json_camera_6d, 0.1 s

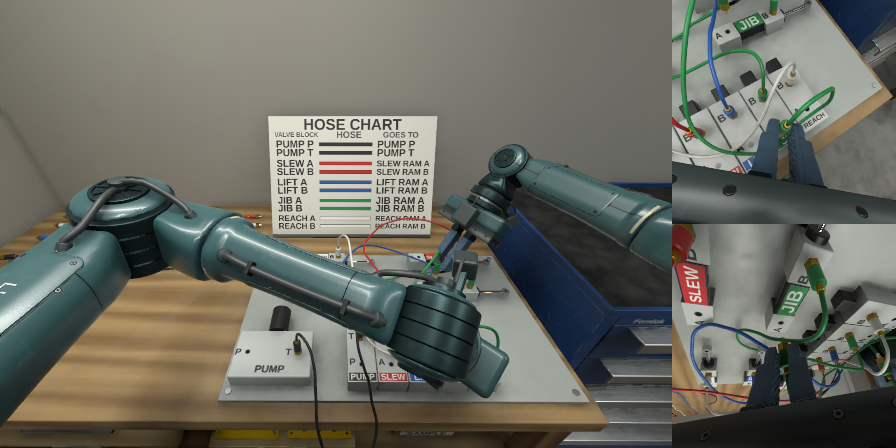R 202 72 552, -52 83 21, 50 49 -71, 10. L 162 173 399, 41 42 81, 72 40 -57, 11. Base. Head 0 34. Camera 1344, 0 -83 -56
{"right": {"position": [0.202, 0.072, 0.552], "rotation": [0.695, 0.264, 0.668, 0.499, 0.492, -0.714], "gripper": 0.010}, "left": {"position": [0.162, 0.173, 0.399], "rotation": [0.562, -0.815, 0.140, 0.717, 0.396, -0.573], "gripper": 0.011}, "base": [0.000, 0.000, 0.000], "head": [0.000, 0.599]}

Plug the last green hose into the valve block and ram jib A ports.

{"right": {"position": [0.198, 0.080, 0.556], "rotation": [0.695, 0.265, 0.669, 0.499, 0.491, -0.714], "gripper": 0.000}, "left": {"position": [0.165, 0.179, 0.407], "rotation": [0.562, -0.815, 0.140, 0.717, 0.397, -0.573], "gripper": 0.000}, "base": [0.000, 0.000, 0.000], "head": [0.000, 0.599]}
